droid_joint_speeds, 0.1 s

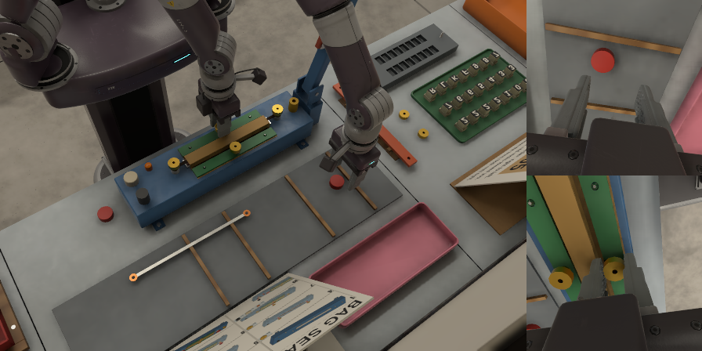R joints -49 21 31 102 0 26 141, 294 78 84, 0 0 -100, -100 3 0, 23. L joints 6 43 22 70 0 45 84, 540 240 79, -1 0 -100, 100 0 -1, 52. Torso joints 682. Base. Camera 868 -244 973, -40 32 -86, 56 83 5

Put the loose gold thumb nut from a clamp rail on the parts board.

[0.02, -0.01, 0.01, 0.02, -0.02, -0.01, -0.30, 1.00, 0.00, 0.00, 0.00, 0.00, 0.00, 0.00, 0.00, 0.45, 0.000, 0.000, 0.000, 0.00]
